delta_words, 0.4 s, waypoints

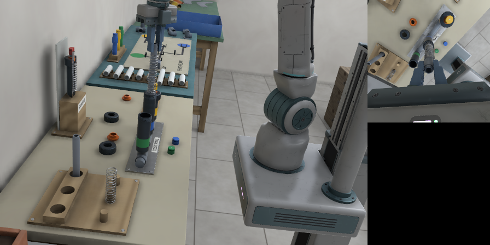R -49 316 1124, 1 100 -1, 76 0 65, 18. Camera 1469, 5 44 90, 99 -12 0

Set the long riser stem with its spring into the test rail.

R right 1 down 69 tipaway 0 close 5
